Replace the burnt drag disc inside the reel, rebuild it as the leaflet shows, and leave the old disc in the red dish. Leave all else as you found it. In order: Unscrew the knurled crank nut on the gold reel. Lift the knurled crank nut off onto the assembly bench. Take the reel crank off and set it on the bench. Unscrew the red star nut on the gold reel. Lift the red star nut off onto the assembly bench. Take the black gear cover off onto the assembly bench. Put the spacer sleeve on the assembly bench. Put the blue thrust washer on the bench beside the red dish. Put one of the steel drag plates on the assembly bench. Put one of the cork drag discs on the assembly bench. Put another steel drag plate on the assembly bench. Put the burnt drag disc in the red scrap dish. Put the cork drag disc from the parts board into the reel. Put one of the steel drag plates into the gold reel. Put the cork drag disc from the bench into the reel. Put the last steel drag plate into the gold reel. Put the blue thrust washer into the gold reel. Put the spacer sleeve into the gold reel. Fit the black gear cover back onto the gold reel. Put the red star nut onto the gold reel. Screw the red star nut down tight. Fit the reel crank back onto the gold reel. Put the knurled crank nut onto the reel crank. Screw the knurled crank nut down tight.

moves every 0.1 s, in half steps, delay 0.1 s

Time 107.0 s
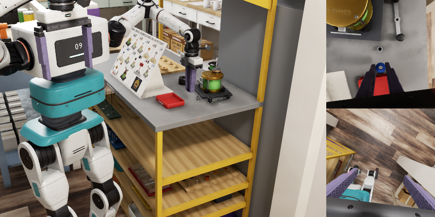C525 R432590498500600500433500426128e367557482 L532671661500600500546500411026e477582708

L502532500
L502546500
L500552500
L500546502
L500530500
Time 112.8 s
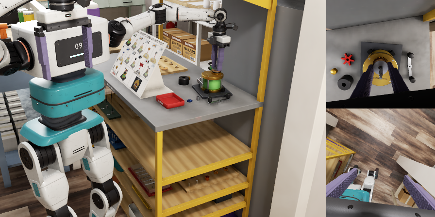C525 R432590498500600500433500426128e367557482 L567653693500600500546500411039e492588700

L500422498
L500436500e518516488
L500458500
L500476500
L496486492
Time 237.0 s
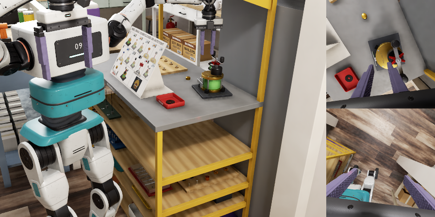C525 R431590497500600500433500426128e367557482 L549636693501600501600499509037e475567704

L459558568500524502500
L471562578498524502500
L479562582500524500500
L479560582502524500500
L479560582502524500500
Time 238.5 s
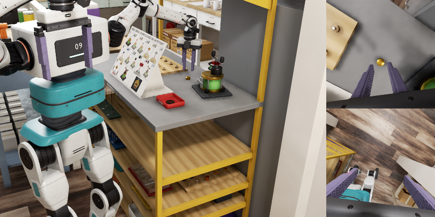C525 R432590498500600500433500426128e367557482 L535671737500600500592500461037e468580711

Le490518506
Le490524508
Le488528508
Le492532508
Le494530506
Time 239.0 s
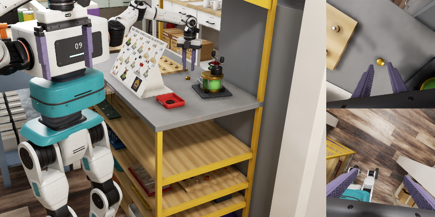C525 R432590498500600500433500426128e367557482 L535671737500600500592500461037e466586712

hold
hold
L500518500
L500540500
L500550500
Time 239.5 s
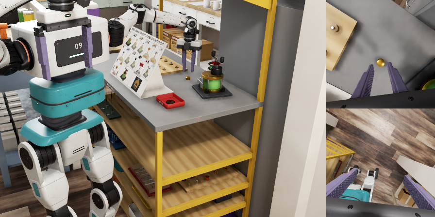C525 R432590498500600500433500426128e367557482 L535675737500600500592500461037e466590713

L500548500
L500536500
L500522500
L500510500
hold
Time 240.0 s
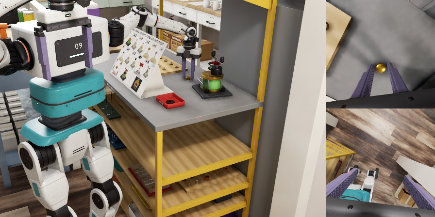C525 R432590498500600500433500426128e367557482 L535684737500600500592500461037e467593713

hold
L500500500500500500463
hold
hold
hold
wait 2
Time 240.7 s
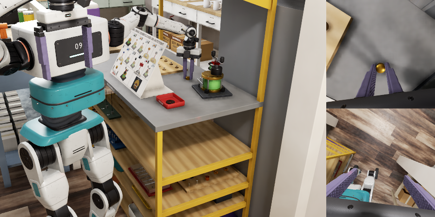C525 R432590498500600500433500426128e367557482 L535684737500600500592500461024e468593713

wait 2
L500478500e492498502
L500454500e490494504
L498434500
L500426494500496500500
L508440470500472500500
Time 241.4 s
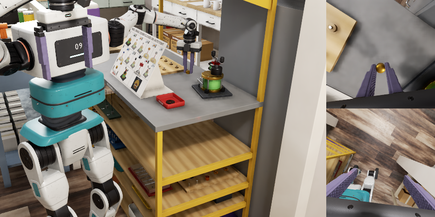C525 R432590498500600500433500426128e367557482 L535673737500600500592500462024e465591713

L515458446500444500500
L517464436500420502500e502480496
L517460438498402500500e504482496
L517458440498394500500e506484496
L515456442498392500500
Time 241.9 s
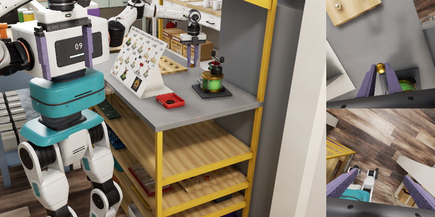C525 R432590498500600500433500426128e367557482 L539660722500600501595500530024e465584713

L515456440500392500500
L515454440500392500500
L517454440498394500500e514486492
L517454442498394500500e516490492
L515456442500392500500e518488490
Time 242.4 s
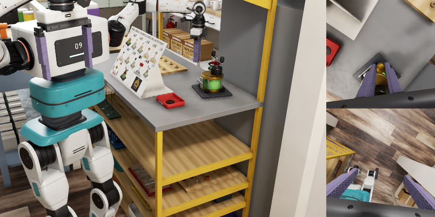C525 R432590498500600500433500426128e367557482 L543646704500600500514500599024e469578710

L517454442500392500500e522488488
L531452442500392500500e538490482
L547454449500392500500e556498477
L572470475500392500500e574516469
L588484501500396498500e586534461
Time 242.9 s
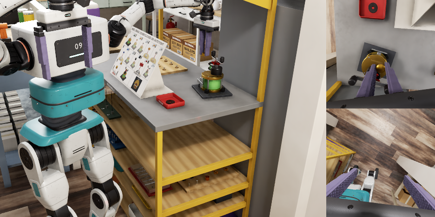C525 R432590498500600500433500426128e367557482 L552634691500600500428500570024e477576706

L576496513500412498500e574542463
L554502515502432498500e550534471
L526500510502460498500e524514484
L508500504e506502496
Le500498500
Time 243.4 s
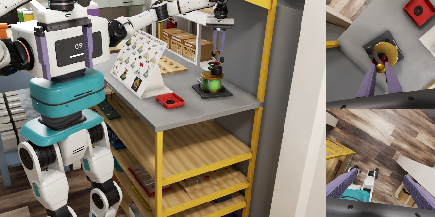C525 R432590498500600500433500426128e367557482 L567634693500600500401500514024e494584698

hold
hold
L500512500
L500524500
L500522500
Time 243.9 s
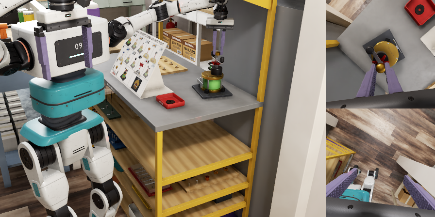C525 R432590498500600500433500426128e367557482 L567636693500600500401500514024e493584698

L500518500
L500514500
L500512500500506500500
L500508500500544500500
L500502500500584500500
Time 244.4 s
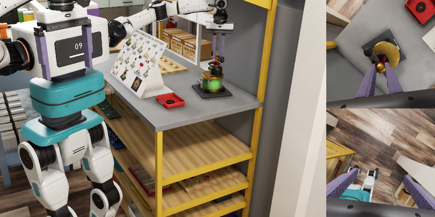C525 R432590497500600500433500426128e367557482 L567640693500600500404500528024e493584699

L500502500500600500500
L500502500500602500500
L500502500500604500500
L500502500500604500500
L500502500500602500500
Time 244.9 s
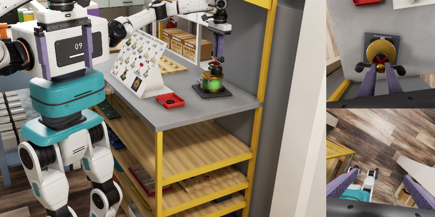C525 R432590498500600500433500426128e367557482 L567640693500600500461500592024e493583699

L500502500500602502500
L500502500500604502500e504508498
L500502500500604500500
L500502500500604500500
L500502500500602500500
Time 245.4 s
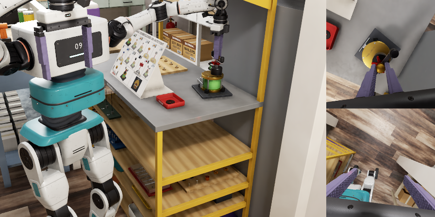C525 R432590498500600500433500426128e367557482 L567640693500600500564500577024e493584699

L500502500500602500500
L500502500500604500500e504506500
L500502500500604500500
L500502500500602500500
L500502500500602500500
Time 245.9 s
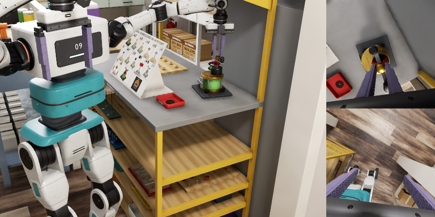C525 R432590498500600500433500426128e367557482 L567640693500600500600500498024e493584699

L500502500500604500500
L500502500500604500500
L500502500500604500500
L500502500500602500500
L500500500500596500500
